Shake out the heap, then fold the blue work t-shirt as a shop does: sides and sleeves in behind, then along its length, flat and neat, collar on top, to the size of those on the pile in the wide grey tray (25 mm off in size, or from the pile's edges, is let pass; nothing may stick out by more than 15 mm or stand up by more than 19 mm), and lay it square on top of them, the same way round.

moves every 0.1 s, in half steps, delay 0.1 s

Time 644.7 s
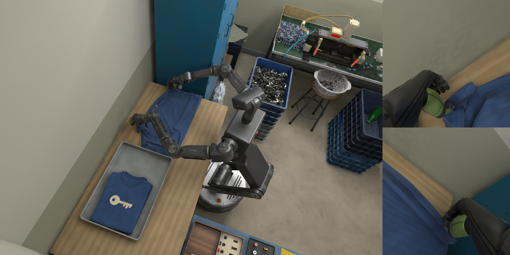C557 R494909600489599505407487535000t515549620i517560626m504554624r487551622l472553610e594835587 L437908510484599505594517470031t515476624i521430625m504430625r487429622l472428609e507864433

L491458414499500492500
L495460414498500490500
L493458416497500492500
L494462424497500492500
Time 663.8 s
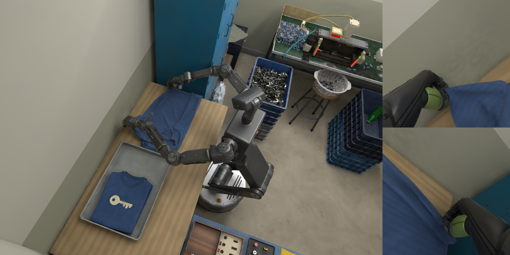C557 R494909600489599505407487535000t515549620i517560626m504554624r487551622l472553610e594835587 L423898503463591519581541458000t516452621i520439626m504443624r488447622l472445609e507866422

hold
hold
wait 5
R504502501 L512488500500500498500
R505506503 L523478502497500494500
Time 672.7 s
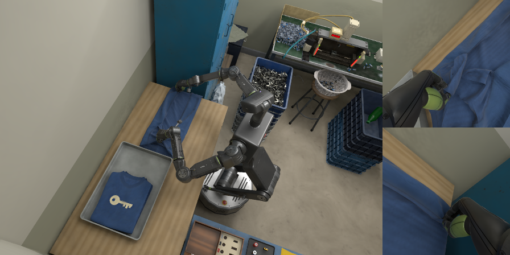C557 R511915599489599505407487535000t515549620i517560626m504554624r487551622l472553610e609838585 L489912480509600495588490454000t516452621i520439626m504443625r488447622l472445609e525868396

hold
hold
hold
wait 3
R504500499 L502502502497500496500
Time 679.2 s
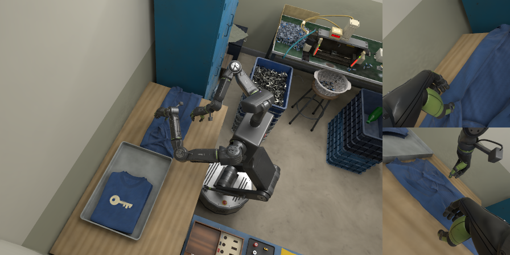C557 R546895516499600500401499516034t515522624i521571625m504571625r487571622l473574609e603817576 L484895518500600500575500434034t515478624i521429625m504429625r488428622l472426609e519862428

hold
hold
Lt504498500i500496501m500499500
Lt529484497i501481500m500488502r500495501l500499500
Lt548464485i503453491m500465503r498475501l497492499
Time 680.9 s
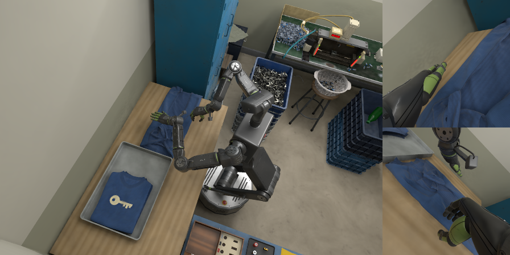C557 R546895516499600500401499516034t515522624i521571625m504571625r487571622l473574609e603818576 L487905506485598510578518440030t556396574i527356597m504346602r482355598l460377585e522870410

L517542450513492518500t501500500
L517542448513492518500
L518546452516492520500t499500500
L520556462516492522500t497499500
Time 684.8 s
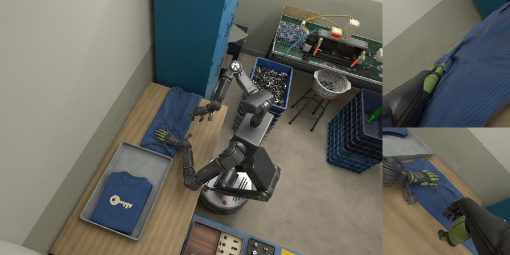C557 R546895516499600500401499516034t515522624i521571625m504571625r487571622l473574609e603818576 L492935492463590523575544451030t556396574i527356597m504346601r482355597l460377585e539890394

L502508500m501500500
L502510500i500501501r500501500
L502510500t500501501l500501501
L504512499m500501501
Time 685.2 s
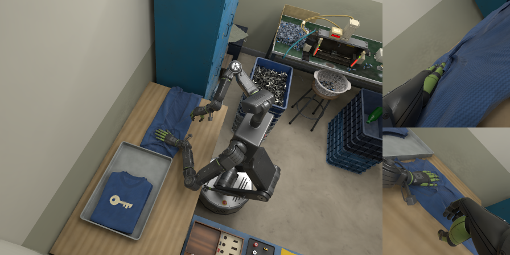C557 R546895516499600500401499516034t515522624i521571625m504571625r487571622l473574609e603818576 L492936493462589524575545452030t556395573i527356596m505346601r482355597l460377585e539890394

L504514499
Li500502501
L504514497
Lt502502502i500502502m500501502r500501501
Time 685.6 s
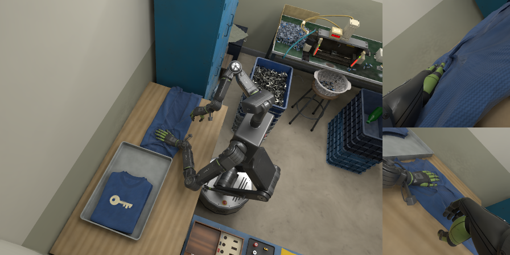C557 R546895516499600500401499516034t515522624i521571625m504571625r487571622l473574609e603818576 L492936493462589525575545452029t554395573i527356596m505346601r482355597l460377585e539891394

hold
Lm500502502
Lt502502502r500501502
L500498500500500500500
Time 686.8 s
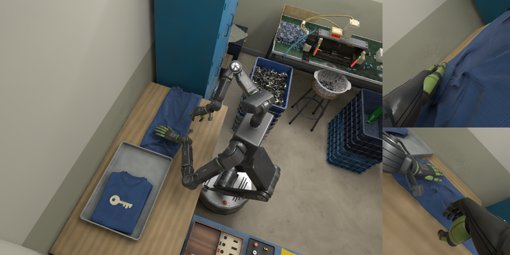C557 R546895516499600500401499516034t515522624i521571625m504571625r487571622l473574609e603818576 L494920493469593520577537449030t556397575i527357597m505347602r483355598l460378585e533883394

hold
hold
L501494504500500498500
L490476526495504493500
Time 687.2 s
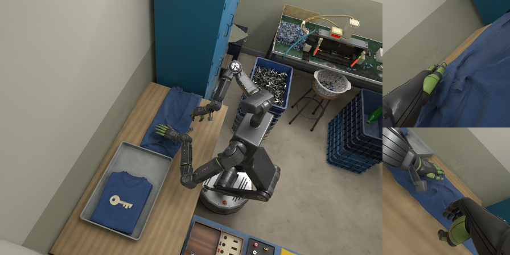C557 R546895516499600500401499516034t515522624i521571625m504571625r487571622l473574609e603818576 L494919493470593519578536448030t555397575i527357597m505347602r483355598l460378585e532882394

L482454548489508486500
L478442559486508480500
L478440559484508480500
L478438561484510480500
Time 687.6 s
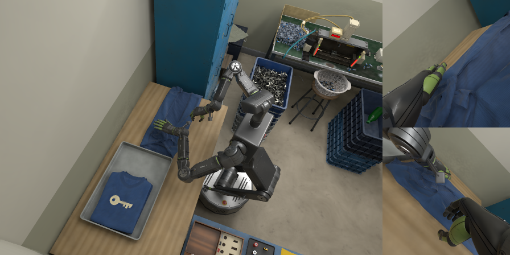C557 R546895516499600500401499516034t515522624i521571625m504571625r487571622l473574609e603818576 L490911503482598513578522442030t555397575i527357597m505347602r483355598l460378585e524875408

L480440558486510480500
L480440556486508480500
L481446552487508482500
L490464534
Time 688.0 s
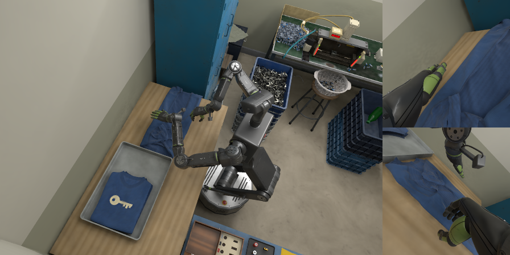C557 R546895516499600500401499516034t515522624i521571625m504571625r487571622l473574609e603818576 L485898515497600502576503435030t555397575i527357597m505347602r483355598l460378585e520865426

L498486511
L502498498500500500500
hold
hold
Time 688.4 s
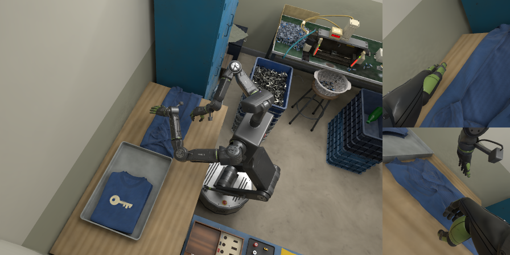C557 R546895516499600500401499516034t515522624i521571625m504571625r487571622l473574609e603818576 L484896518500600500575500434030t555397575i527357597m505347602r483355598l460378585e519863429

hold
Lt511507504i499505506m500502503
Lt523532520i497513513m500513511r501506506l501501501
Lt514562538i496527522m499527519r503516514l503503504
Lt479585545i496527519m499534517r504527519l507509511
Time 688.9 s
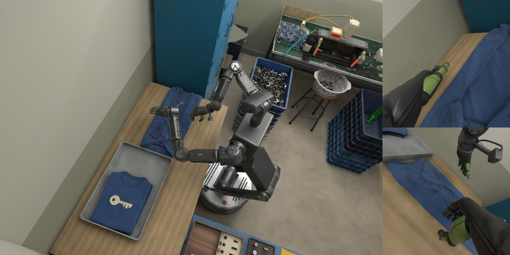C557 R546895516499600500401499516034t515522624i521571625m504571625r487571622l473574609e603818576 L484896518500600500575500434038t573413585i525365606m505355609r483359601l461378586e519864428

Lt442586530m500528512r504529517l510517515
Lt449553513i498514506m500519505l508513511
Lt466529499m500511502r501512504l504506505
Lt486512497l502503502
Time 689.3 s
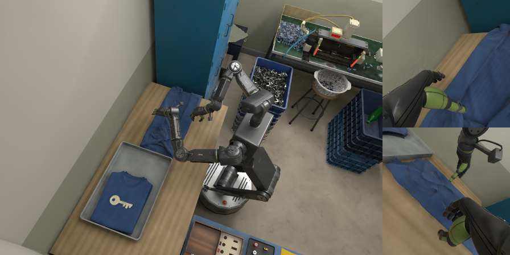C557 R546895516499600500401499516034t515522624i521571625m504571625r487571622l473574609e603818576 L484896518500600500575500434096t524504625i521391623m504389625r487389621l471393600e519864428

Lt494507498i500501501
B506497491
B517493475
Ll500501501 B529487457
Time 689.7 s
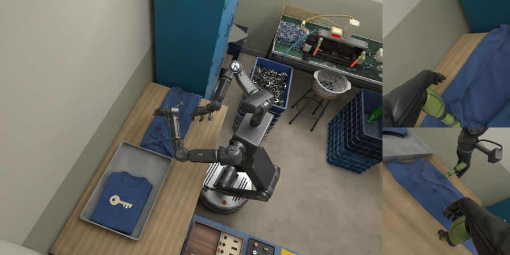C557 R546895518499600501402499518034t515522624i521571625m504571625r487571622l473574609e605818580 L485895521500600500574500432096t515512623i521394624m504393625r488393621l472395602e516864435

B538483445
L498502511l500500501 B542480439
B541480440
B536483447
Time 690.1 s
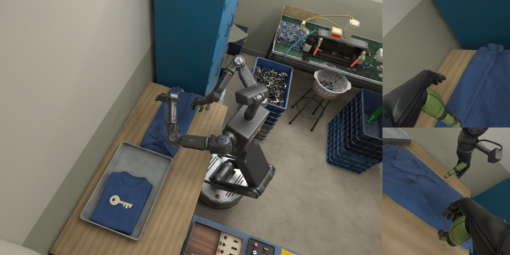C557 R546896548499600500406500534034t515522624i521571625m504571625r487571622l473574609e615818599 L485896561501600500561499421096t515512623i521394624m504393625r488393621l472396603e503864471

B527488459
B515493478
R502494489502500500500
hold
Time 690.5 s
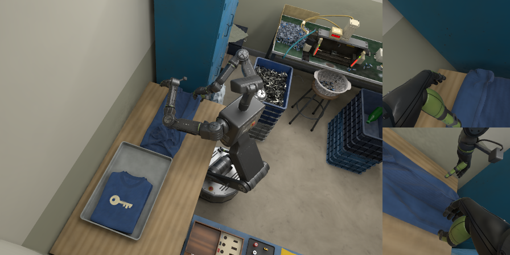C557 R549896566499600500410499544034t515522624i521571625m504571625r487571622l473574609e621817606 L490896585500600499553499415096t515512623i521394624m504393625r488393621l472397603e498863488

hold
hold
hold
hold
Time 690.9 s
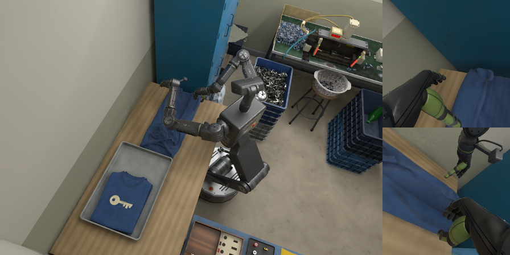C557 R549895564499600501410499543034t515522624i521571625m504571625r487571622l473574609e620818606 L490895583500600500553500415096t515513623i521394624m504393625r488393621l472397603e499864488

hold
hold
hold
hold
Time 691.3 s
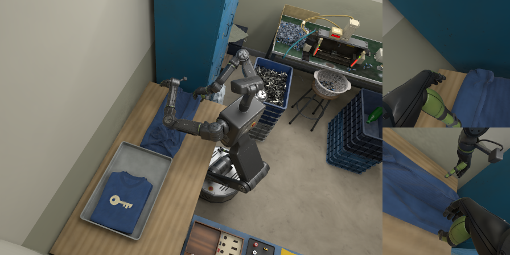C557 R549895565499600500410499543034t515522624i521571625m504571625r487571622l473574609e620818606 L490896584500600500553500415096t515513623i521394624m504393625r488393621l472397603e499864488

R503508516t500503500m500499500r500497500l500497500 L507508515500496500500t500488501i500512501m500513500r500513500l500510505
R505518530t501512498i499495499m500496499 L511516528500494500500
R507522537t500503500i500499500m500499500 L515520536500492500500t500486500i500513500m500513500r500513500l500510504
R507518537500500500500t501512497i500494499m500496499 L514518534500492502500t499488500i500511500m500513500r500513500l500511502
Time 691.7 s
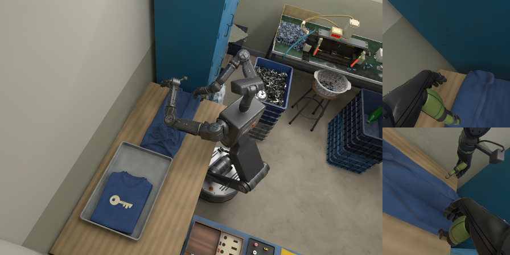C557 R549898569500600500410500543026t515529623i521569624m504569625r487569622l473571609e624820608 L491898588500600500556500417081t516502624i521406625m504405625r488405621l472406607e501864493

R506518535t500496501i500499501m500499500 L514518534500492502500t499486500i500513500m500512500r500513500l500508501
R506520533t500504499i500499500 L512518532500492500500t500493500i500506500m500511500r500506500l500507500
R506520533t499493502i500501501 L512518532500492500500t500495500i500505500m500505500r500505500
R504520534 L512518532500492502500t500491500i500509500m500509500r500509500l500508500
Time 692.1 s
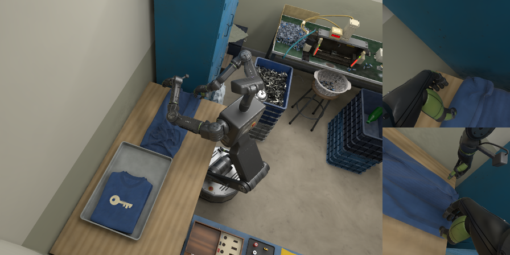C557 R550903577500600500410500543022t515531623i521567625m504568625r487569622l473571609e629823610 L494903595500600499561499421056t515489624i521417625m504419625r488417621l472417609e506865501

R505518526500500500500 L510518525502494502500t500489500i500512500m500512500r500512500l500512500
R504520513500498500500 L507518515502496500500t500489500i500512500m500511500r500511500l500506500
R504520509 L504520509500496500500t500492500i500505500m500505500r500505500l500506500
R501518508500498500500 L504518509500496500500t500498500i500503500m500503500r500503500
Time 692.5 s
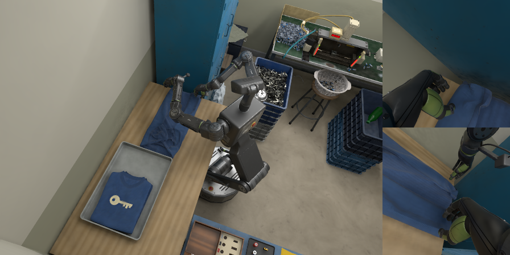C557 R551907582500600500409500542027t515526625i521568625m504568625r487569622l473571609e631827612 L496907601500600500564500423032t515478624i521430625m504430625r488430621l472427609e510867505

R502520510 L506520511500496500500t500498500
R504520509500498500500 L506520511t500497499i500504499
R504520509500496500500 L504520511500496500500t500498500i500501500
R502518510 L504518509t500495499i500503499m500501499
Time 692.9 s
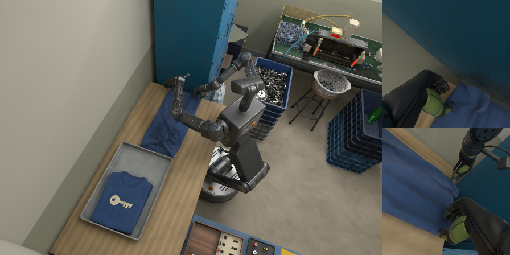C557 R551912585500600500409500541027t515526625i521568625m504568625r487569622l473571609e632830612 L496912604500600499566499425026t515474624i521433625m504432625r488431621l472430609e513868508

R501510506 L503510504t500502500i500499500m500499500
Lt500501500
Lt500502501i500498501m500499501
hold
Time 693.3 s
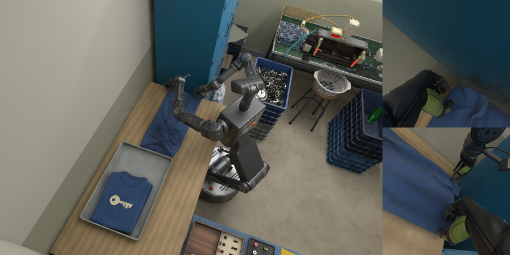C557 R551914586500600500408500540027t515526625i521568625m504568625r487569622l473571609e632831613 L497914605500600499567500426027t515474624i521432625m504432625r488432621l472430609e514868509

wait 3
R499496496
hold
hold
R500498498
hold
R502504498 L504502497
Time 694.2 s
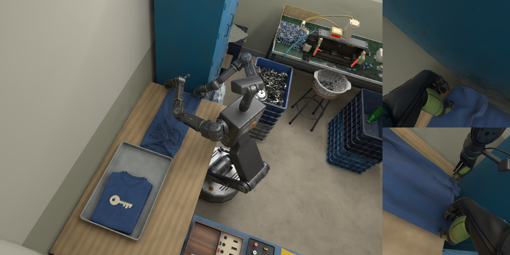C557 R551914586500600500408500540027t515526625i521568625m504568625r487569622l473571609e632831613 L497914605500600499567499426027t515474625i521432626m504432625r488432621l472430609e514868509

R502510502 L509508494
R502512502 L511510494
R502506500 L505504495
hold
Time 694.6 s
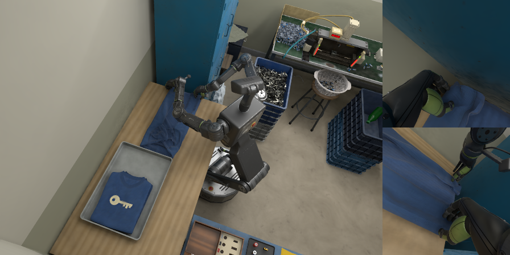C557 R551916586500600500408500540027t515526625i521568625m504568625r487569622l473571609e632832613 L498916604500600499567499426027t515474625i521432626m504432625r488432621l472430609e514870509

L502498498
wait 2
R500500498 L500500498
R500502498500500498500 L500502498
R500504498 L500502498500500498500
R502502498500500498500 L500502498
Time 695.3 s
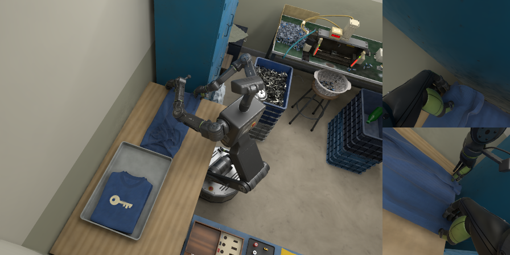C557 R551917586501600500408501540027t515526625i521568625m504568625r487569622l473571609e632832613 L498917604500600499567499426027t515474625i521432626m504432625r488432621l472430609e514870509

R502502498 L502502498
R502504498 L501502496
R502504498 L501502496
R502504498 L500504498
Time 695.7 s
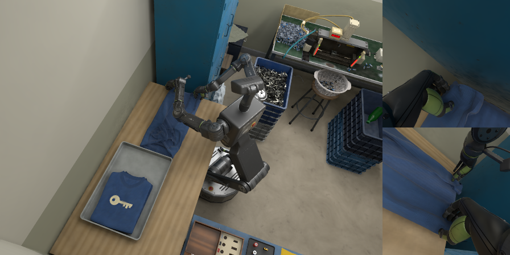C557 R551918586501600499408501540027t515526625i521567625m504567625r487569622l473571609e632833613 L498918604501600499567499426027t515474625i521432626m504432625r488432621l472430609e514870509

Rm500501501 L500504498
Ri500501500 L500504498
Rm499501501
Rt501503499i500499500r500494500l500494500 L502502498t500498500i500502500m500501500r500506500l500506500
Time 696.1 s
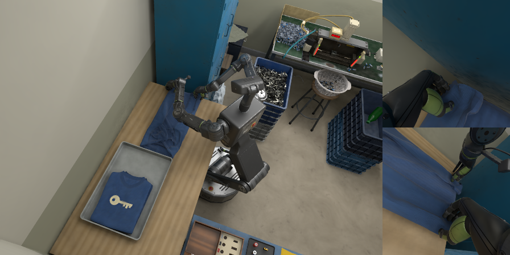C557 R551918586501600500408501540027t515526625i521567625m504567625r487569622l473571609e632833613 L498919604501600499567499426027t515474625i521432626m504432625r488432621l472430609e515871509

R500504498t501507499i500497500m500499500 L502504498t501493498i500504499m500502499
Rt501513497i500494499m500498499 L501504496t501487497i500507498m500504499
R500504498t502519494i500490497m500496498 L501502496498498500500t502481494i500509497m500505498r500503500l501502500
R500504498t502525490i500486496m500493498r500498500l500498500 L501502496t502477492i500511497m500506498
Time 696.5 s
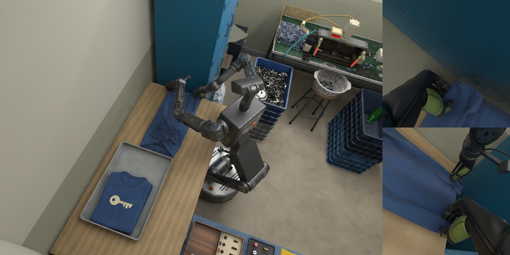C557 R551918586501600500408501540016t516534623i521564625m504565624r487563622l473565609e631833613 L499919604501600499567499426016t515467623i521437624m504435625r488437621l472435609e515871509

R500502498 L504502497500500500500t502479491i499511496m500506498l500502500
R500502498t502515493i499489496m500495499r500498500l500498500 Lt502483492i499511496m500506498r500501500l500502500
R500502498t502515493m500495499r500498500l500498500 L503500495t502484493r500502500l500502500
R500502498t502517492i499487496m501494499r500498500l500497500 Lt503483492i500513496m500506499r500502500l500502500
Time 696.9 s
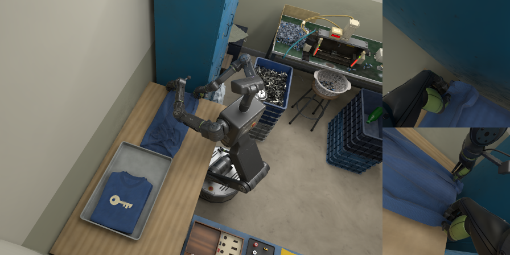C557 R551918587501600500408501540001t516544620i521560624m504561623r487561622l473563609e631833613 L499919604501600499567498426001t516456619i520440623m504439623r488439621l472437609e515871509

R498502498r500498500 L502502498t503483492i500514496r500502500l500502500
Rt502519491i500485495m500494498r500497500l500498500 L504502497t503482491i500515495m501507498r500503500l500502500
R498504498m500494498l500498500 Lt503481491i499516495m501507498l500502500
R498504498t502520490i499485494m500494498 L503504495t503480490i499516494l500502500
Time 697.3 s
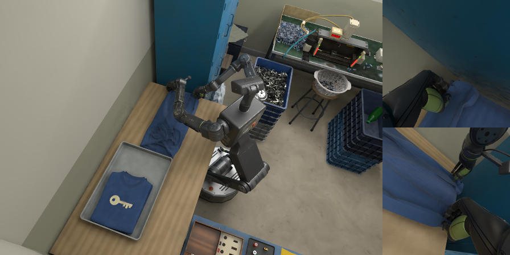C557 R550918587501600500408501540000t516544620i521559624m504559624r487558622l472560609e630833613 L500919604501600499567499426000t516456620i521440624m504440624r488442621l472440609e515871509

R498504498r500498500l500498500 Lm500507497r500502500l500502500
R498502498t502521490i499484494m500493498 Lt503479490i500517494m500508497r500502500l500502500
R498502500 L503504495
R498504500 Lr500502500
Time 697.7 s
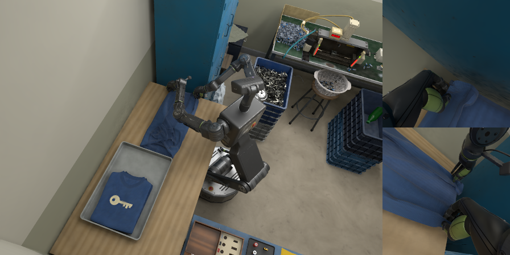C557 R550918587501600500408501540000t516545620i520560625m504559624r487557622l472558609e630833612 L500919603501600499567499426000t516456621i521440625m504441624r488444622l472442609e515872508

Rt503522489i499483494m501493497r500498500l500499500 Lt503478489i499518493m501508497r500502500l500501500
R500502498 Ll500502500
Ri500482493 Lm500509497
Rm500493497l500499500 L504504497
Lt502477488i498519493r500502500
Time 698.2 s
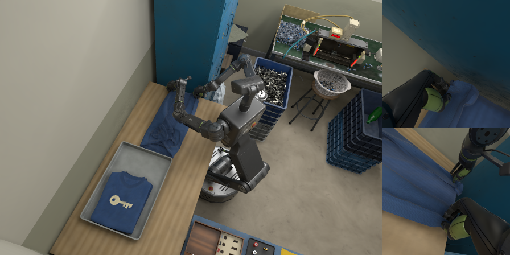C557 R549918587501600500408501540000t517545621i522560625m504558624r487555622l472557609e630833612 L500919603501600499567499426000t517456621i522441625m504442625r487445622l472445609e515872508

Lm501509496
Rm500492497 L501502496
Lt503476488i500519492l500501500
Rt502523489r500499499
Rl500499500 Lm500509496
R501498494t502523488i498481493 L499498496i500520492r500501499
